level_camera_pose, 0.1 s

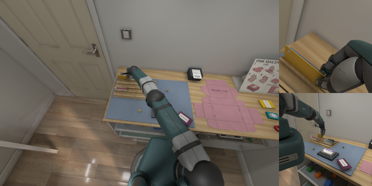R -115 806 701, -26 97 -1, -5 0 100, 0, tips 15 40 123, 21 53 125, 4 51 125. Base. Head 26 57. Camera 874, 0 84 54, 100 0 0
R471701425474597499495500600000t500500500i500500500m500500500 B500500500 E500500

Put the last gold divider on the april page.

R471699425t502518494i499489496m500495498 E499500
